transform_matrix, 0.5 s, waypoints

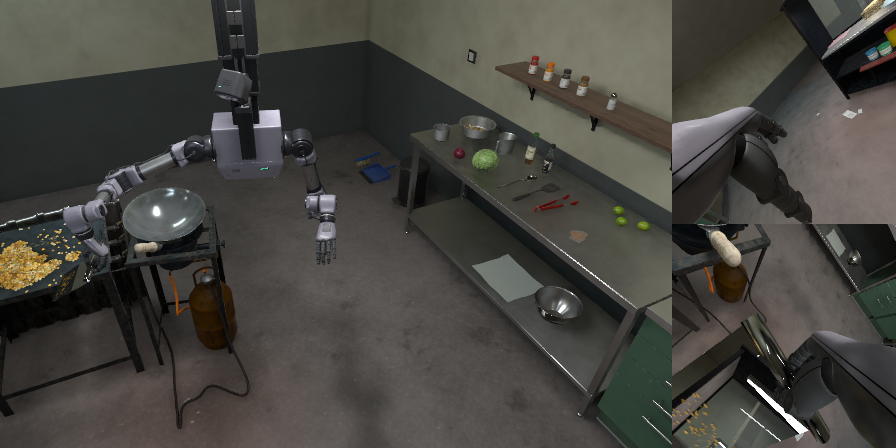R 430 -622 335, 31 -43 -85, -19 84 -50, 0, tips 15 38 122, 21 52 124, 5 53 124, -11 55 121, -29 53 109. L 439 271 301, 34 0 -94, -91 26 -33, 93, tips 15 8 124, 25 -101 126, 5 -101 125, -16 -101 122, -39 -98 105. Base. Camera 1961 101 1595, -80 12 -59, 14 99 1
right matrix: -0.930 -0.191 0.314 0.430 -0.319 0.844 -0.431 -0.622 -0.183 -0.501 -0.846 0.335; gripper: 0.000; thumb: 0.015 0.038 0.122; index: 0.021 0.052 0.124; middle: 0.005 0.053 0.124; ring: -0.011 0.055 0.121; little: -0.029 0.053 0.109
left matrix: -0.243 -0.907 0.345 0.439 -0.966 0.260 0.002 0.271 -0.092 -0.333 -0.939 0.301; gripper: 0.093; thumb: 0.015 0.008 0.124; index: 0.025 -0.101 0.126; middle: 0.005 -0.101 0.125; ring: -0.016 -0.101 0.122; little: -0.039 -0.098 0.105
base: 0.000 0.000 0.000

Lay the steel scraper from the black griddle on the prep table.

right matrix: -0.930 -0.192 0.313 0.430 -0.320 0.842 -0.435 -0.622 -0.180 -0.505 -0.844 0.337; thumb: 0.014 0.060 0.112; index: 0.019 0.031 0.114; middle: 0.005 0.045 0.120; ring: -0.012 0.051 0.119; little: -0.027 0.050 0.108
left matrix: -0.243 -0.907 0.344 0.439 -0.966 0.260 0.004 0.270 -0.093 -0.331 -0.939 0.301; gripper: 0.092; index: 0.026 -0.101 0.125; little: -0.039 -0.099 0.105
base: 0.006 0.158 0.261
